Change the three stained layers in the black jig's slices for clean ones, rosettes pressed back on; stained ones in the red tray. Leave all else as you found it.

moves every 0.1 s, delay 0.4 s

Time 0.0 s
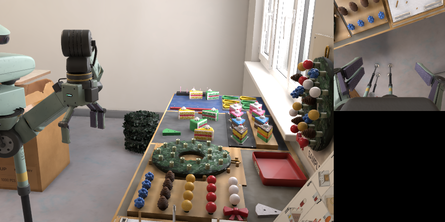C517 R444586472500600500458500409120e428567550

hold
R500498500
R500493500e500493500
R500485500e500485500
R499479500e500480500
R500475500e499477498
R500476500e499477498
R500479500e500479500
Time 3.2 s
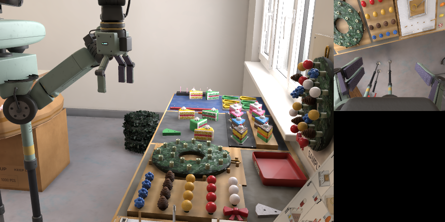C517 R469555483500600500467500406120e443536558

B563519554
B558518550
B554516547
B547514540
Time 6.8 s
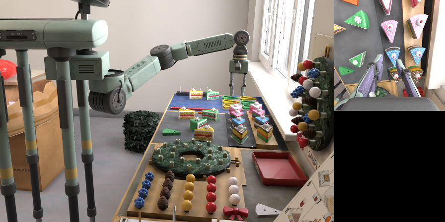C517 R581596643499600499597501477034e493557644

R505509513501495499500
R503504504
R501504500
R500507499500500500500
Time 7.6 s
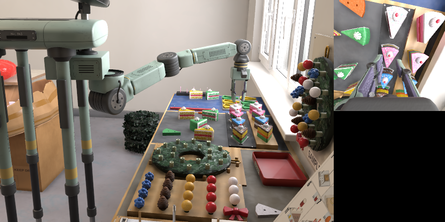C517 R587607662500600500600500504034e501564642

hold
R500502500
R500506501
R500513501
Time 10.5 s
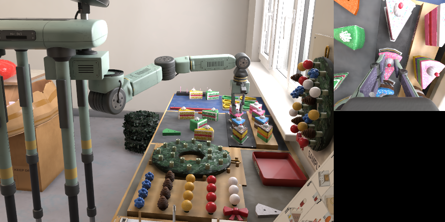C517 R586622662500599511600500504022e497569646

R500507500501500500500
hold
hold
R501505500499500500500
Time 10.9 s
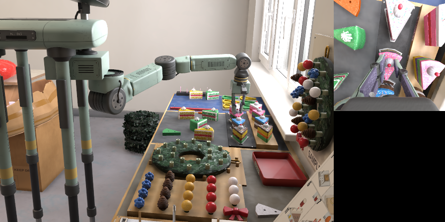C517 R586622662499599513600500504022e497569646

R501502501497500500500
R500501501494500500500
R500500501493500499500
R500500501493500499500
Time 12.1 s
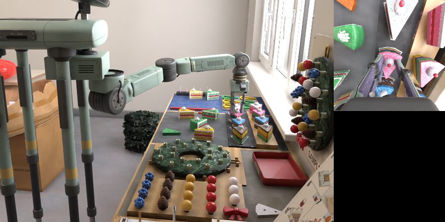C517 R586622662500600500600500505031e498571646

R501497498502483501540
R501500497503474501540
R501500497504468501535
R501500496504465502500
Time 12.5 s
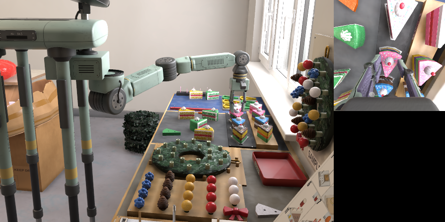C517 R587620662500600500600500508046e498570646

R502500496504463503500
R502500496504462503500
R501500496504463503500
R500500496503464504500
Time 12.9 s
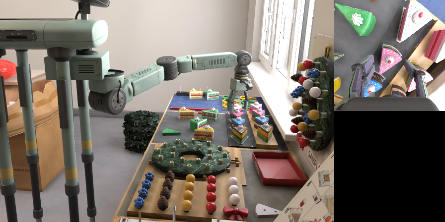C517 R587619661498600505588500547082e499569644

R501500496502466504500
R501500496501473503500
R501501497501480502500
R500507499501489502500
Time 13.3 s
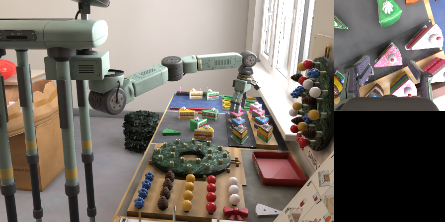C517 R587619660489599506549500587094e505568639

R500513500500496501500
R500518501
R500518500
R500514500
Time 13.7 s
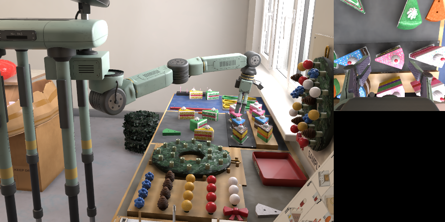C517 R588620658483599502514500599094e511570632

R500509500500500500500
hold
hold
hold
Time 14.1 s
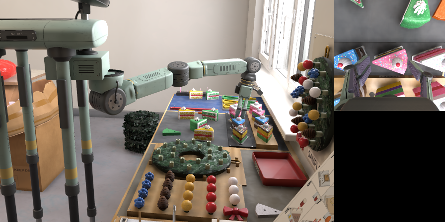C517 R588627658483598502512500599094e512573633

hold
R500500500500500500483
hold
hold
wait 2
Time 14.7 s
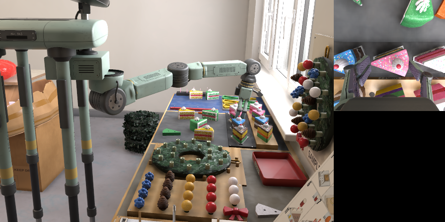C517 R588629658483598502512500599094e511574634

hold
R500500500500500500493
R500498500500500500504
R500494500
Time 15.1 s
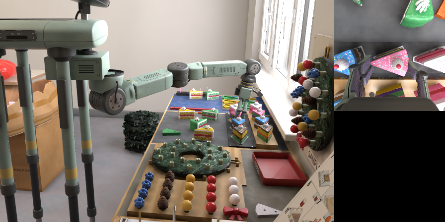C517 R588629658483598502512500599083e511574634

R500487500
R500480500
R500477500
R498478500
R492483501
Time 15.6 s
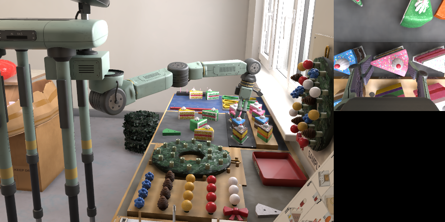C517 R588627658483598502512500599083e511574633

R486487502
R488488502
R493489501
R497491500
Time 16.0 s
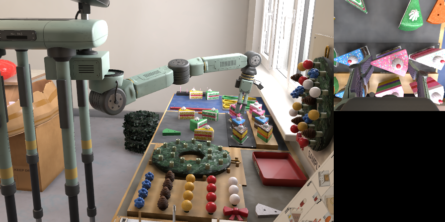C517 R588618658483599502512500599083e512570631

R499492500
R500495500
R501498499
hold
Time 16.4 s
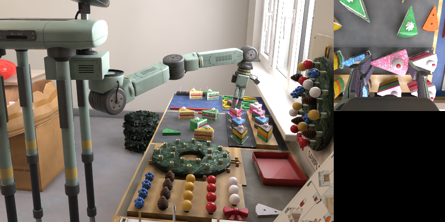C517 R583613659483599502512500599083e507566636

R500499500
hold
hold
R501501497500503500500
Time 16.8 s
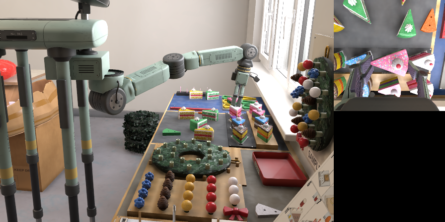C517 R583610659483598502512500599083e507565635

R503501491500507500500
R505500477500515500500
R508499464500524500500
R508499454500531500500
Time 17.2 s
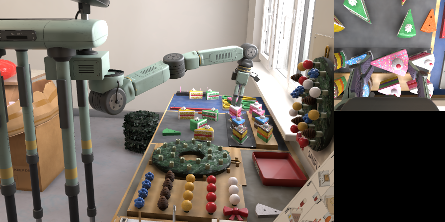C517 R583610659483598502512500599083e507565635

R507500449500533500500
R504500448499534500500
R503500446499535500500
R501500448499534500500
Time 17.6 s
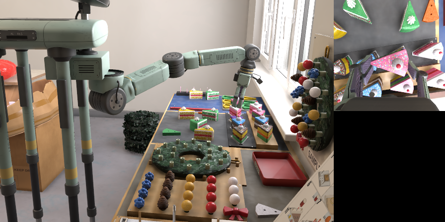C517 R585610649484598506534500594083e506563636

R500500446499535500500
R499500448499534500500
R498500448500534500500
R498500447500535500500
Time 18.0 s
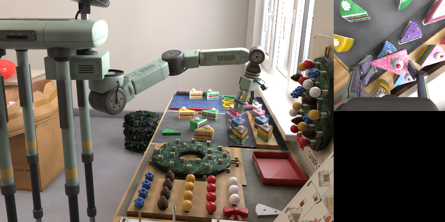C517 R588610627489598514576499565083e506561635

R498500448500534501500
R497500446499535501500
R497500446499535500500
R496500447499535500500
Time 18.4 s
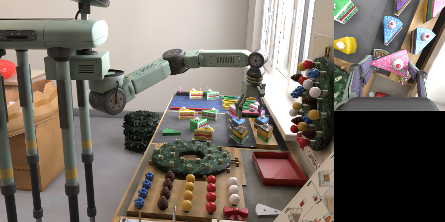C517 R587610603498598517599499517083e508559632

R496500447500534500500
R497500448500534500500
R497500447500535500500
R497500447499534500500
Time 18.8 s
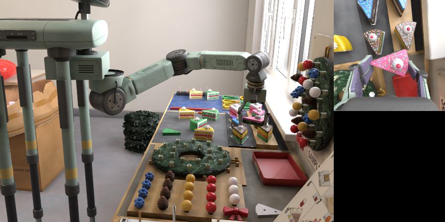C517 R586610580506598516593500464083e512559626

R498500447499534500500
R500500447500534500500
R502500447500534500500
R507500453500532500500
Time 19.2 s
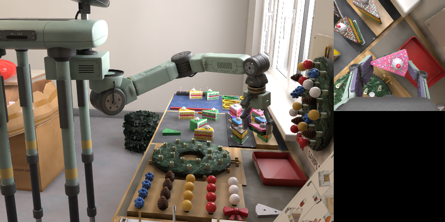C517 R585610556514598511562500422083e518560617

R511500461499528500500
R512502476499519500500
R510506490500510499500
R506514498500504499500
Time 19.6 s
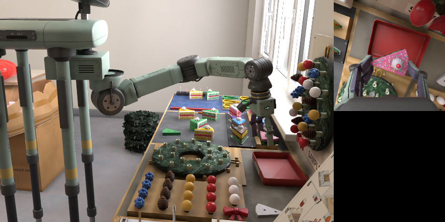C517 R585610533517599503515500401083e524563605

R502521500
R500519501
R500512501
hold
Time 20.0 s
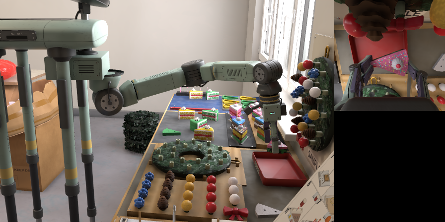C517 R590611522517599498485500401083e528565595

hold
R500500500
hold
R500501500
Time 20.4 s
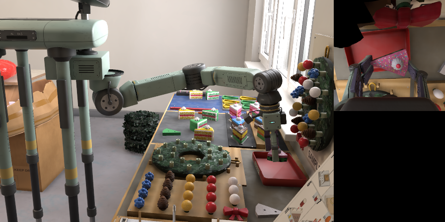C517 R591619522517598497484500401083e528569597

R499505500
R497512499
R498523499
R500531500
R500532500
R500526500
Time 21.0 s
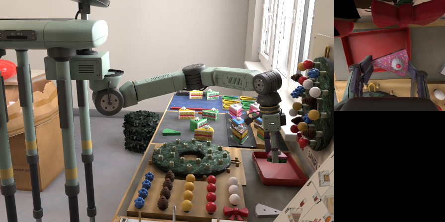C517 R590620522517598497484500401083e528569597

R500515500
R500507500
hold
hold
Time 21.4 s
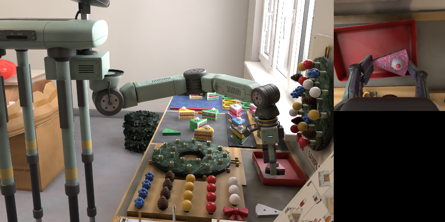C517 R590632521517598498484500401083e529575598

hold
hold
hold
R499500500
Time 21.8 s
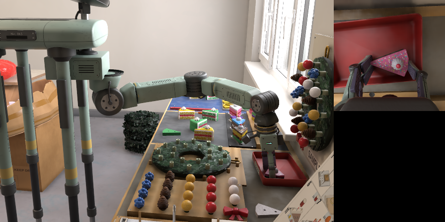C517 R590636521517598498484500401083e529577598

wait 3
R500500500500500500510
R500500500500500500508
hold
hold
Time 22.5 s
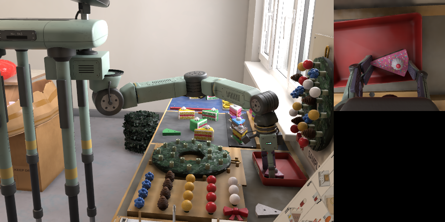C517 R590636521517598497484500401083e529577598

R500499500
R500495500
R500492500
R500492500
